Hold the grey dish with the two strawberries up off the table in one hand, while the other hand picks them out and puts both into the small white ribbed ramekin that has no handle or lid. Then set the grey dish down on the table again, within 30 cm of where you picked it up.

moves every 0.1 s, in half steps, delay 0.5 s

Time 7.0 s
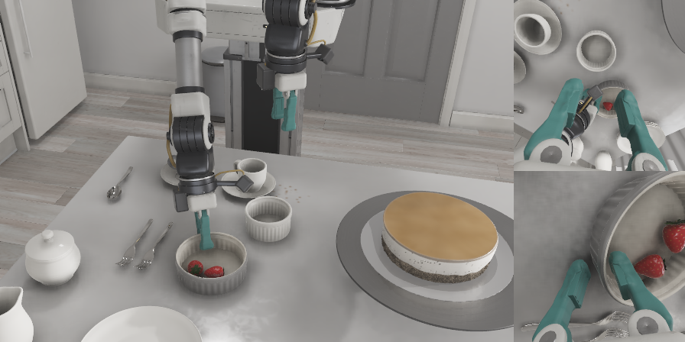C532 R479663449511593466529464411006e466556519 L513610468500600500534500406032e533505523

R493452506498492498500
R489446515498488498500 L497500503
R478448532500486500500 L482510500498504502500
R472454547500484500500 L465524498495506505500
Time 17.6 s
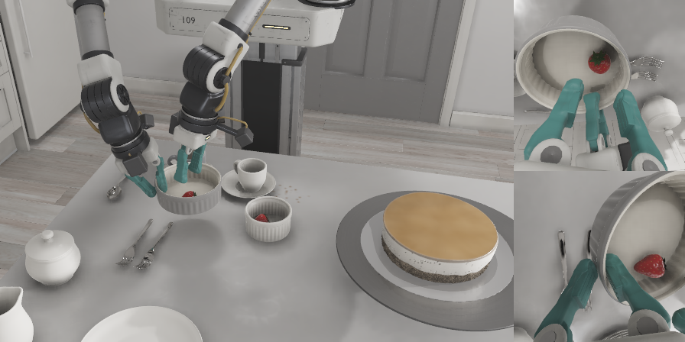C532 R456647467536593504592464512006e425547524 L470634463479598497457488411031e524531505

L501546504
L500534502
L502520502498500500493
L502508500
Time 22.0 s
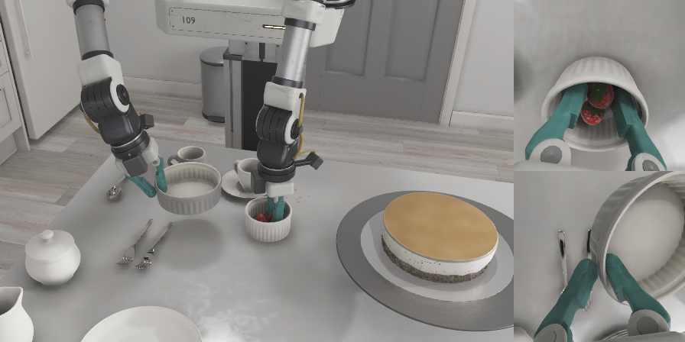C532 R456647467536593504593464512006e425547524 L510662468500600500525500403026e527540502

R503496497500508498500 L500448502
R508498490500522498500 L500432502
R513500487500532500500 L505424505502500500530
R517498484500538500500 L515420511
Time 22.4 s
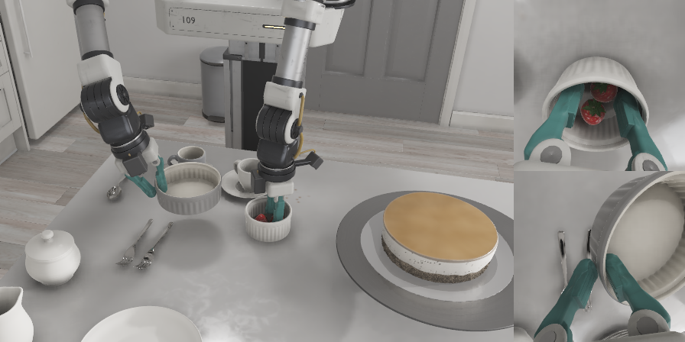C532 R456647467536593504593464512006e425547524 L510661468500600500525500403030e527540502

R519498483500538498500 L529424520
R519498483500538498500 L544434531500500500500
R521500483500538498500 L546448533
R521500483500538500500 L544462529
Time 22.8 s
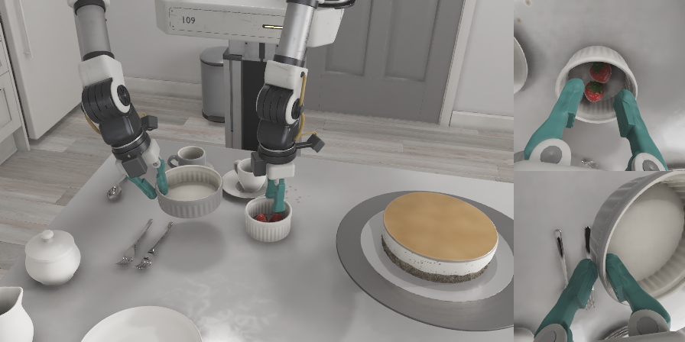C532 R457647465536593500593464500006e426547524 L511648468500600500525500403030e529529505

R522500481500538498500 L532476522
R524498480500540498500
R524498480500538498500 L503496505
R524498480498538500500 L500498502
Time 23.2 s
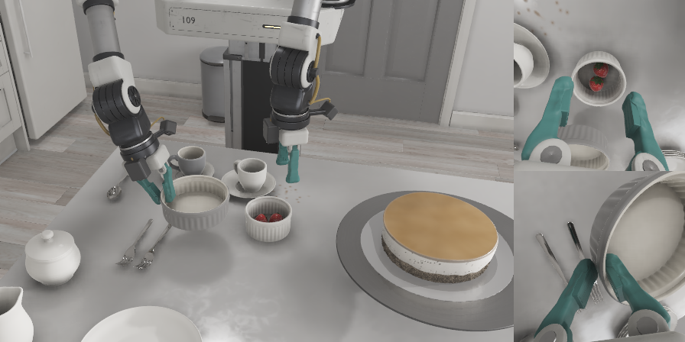C532 R461648461534593490589464474006e430545522 L518635473500600499525499403060e535516512

R526500480498538500500
R528502479498538498500
R529508481500538498500
R527514482500538500500
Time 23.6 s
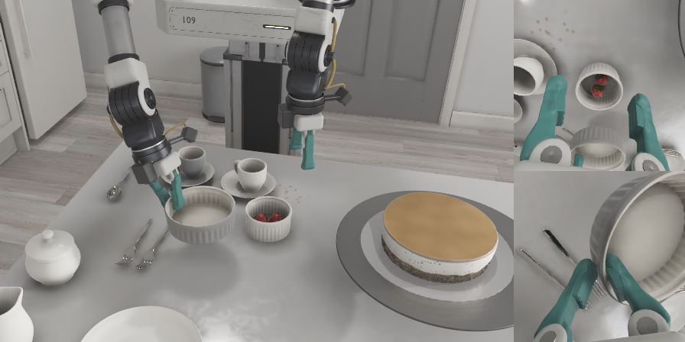C532 R466649457531593481578464449006e436545521 L522632475500600500525500403060e537513514

R526520486498538500500
R526526490498538500500
R523532495498538500500
R520534499498536500500
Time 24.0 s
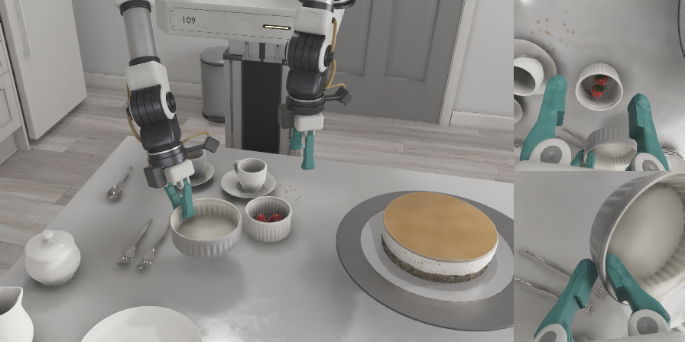C532 R472651451523593473558465427006e446545519 L522632475500600500525500403060e537513514

R513532503498526498500
R507528505498512498500
R501518504
R498506502
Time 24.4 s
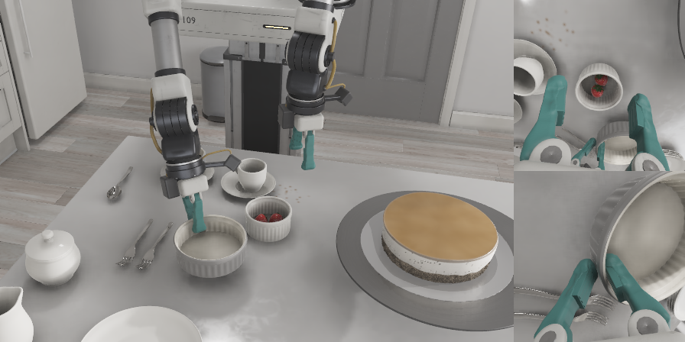C532 R477657449515594468539465415006e459550518 L522632475500600500525500403060e537513514

hold
hold
R498496502498500500500
R498498502498500500520
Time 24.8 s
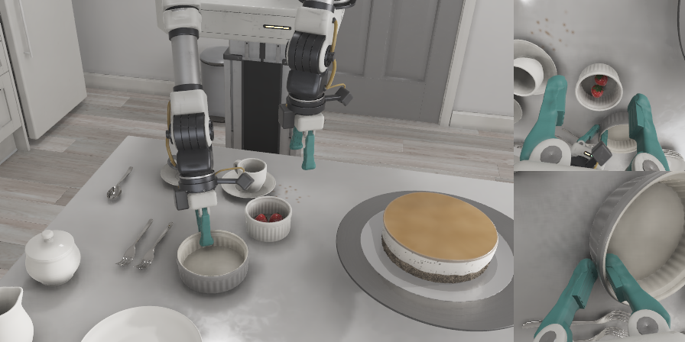C532 R479663449511594466528465411006e464556519 L522632475500600500525500403060e537513514

hold
R498498502500500500500
hold
hold
hold
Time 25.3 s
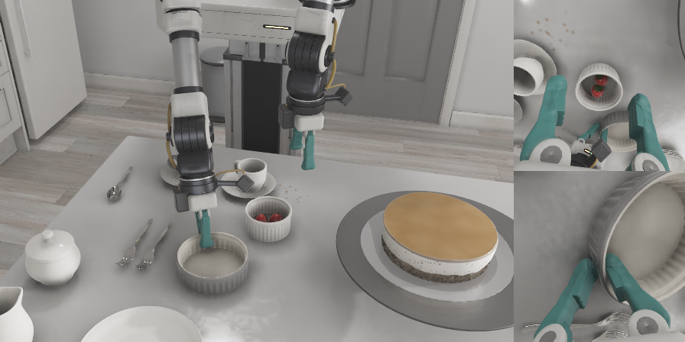C532 R479663449511593466529464411006e464556519 L522632475500600500525500403060e537513514

R500496502
R500480502
R500462502
R498446502
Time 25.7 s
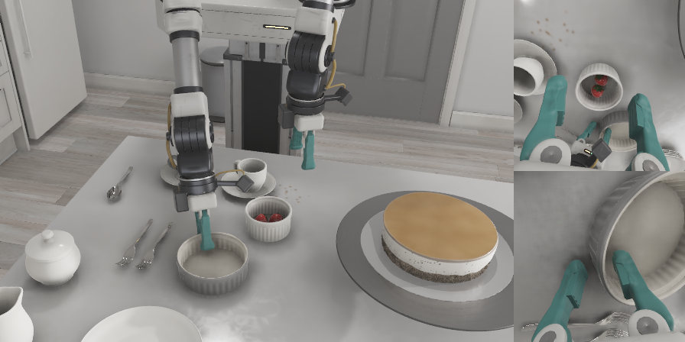C532 R479663449511593466529464411026e464556519 L522632475500600500525500403060e537513514

R497438503500500500534
R492430512
R485426524
R475428536
R470438542
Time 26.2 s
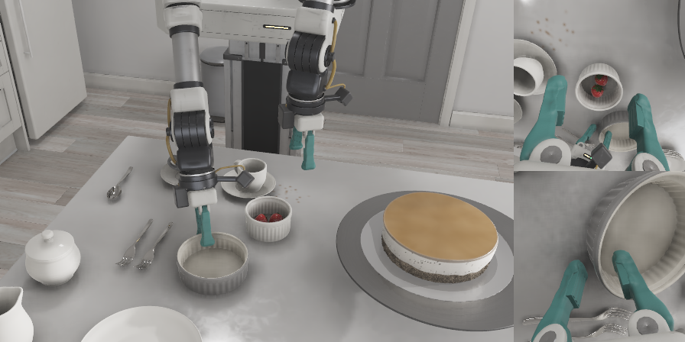C532 R479657449511593466529464411026e464550519 L522632475500600500525500403060e537513514

R474452539
R478464532
R488480519
hold
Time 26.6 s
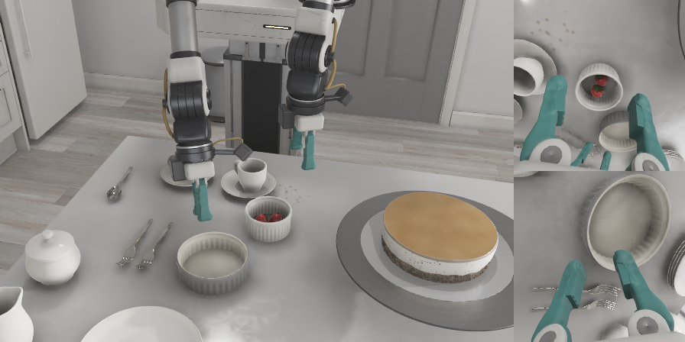C532 R477644452511593465529464411047e462534522 L522632475500600500525500403060e537513514

R499498504
hold
hold
hold
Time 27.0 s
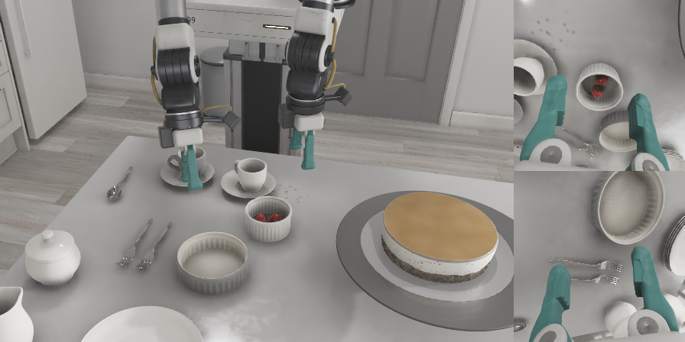C532 R472635459511593465529464411060e459525526 L522632475500600500525500403060e537513514

hold
hold
hold
hold
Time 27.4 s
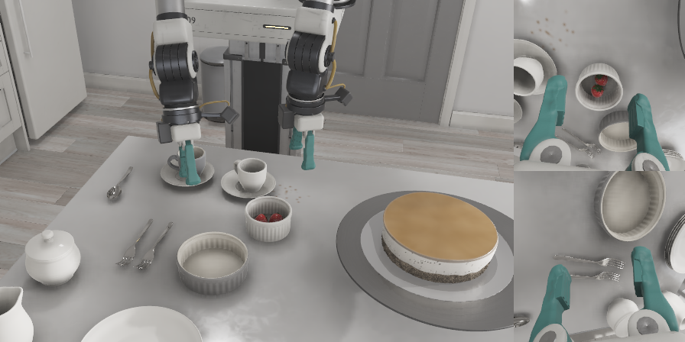C532 R472634459511593466529464411060e459525526 L522632475500600500525500403060e537513514

hold
hold
hold
hold
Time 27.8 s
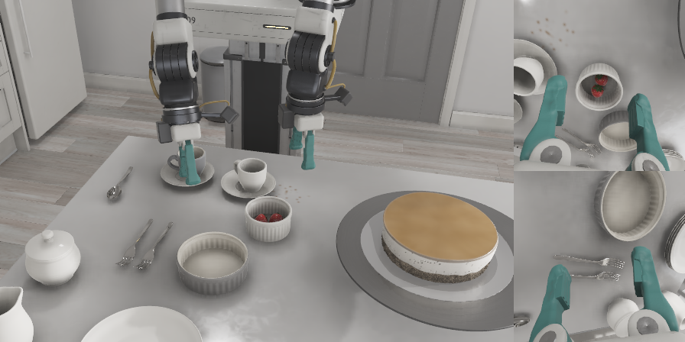C532 R472634459511593466529464411060e459525526 L522632475500600500525500403060e537513514

done
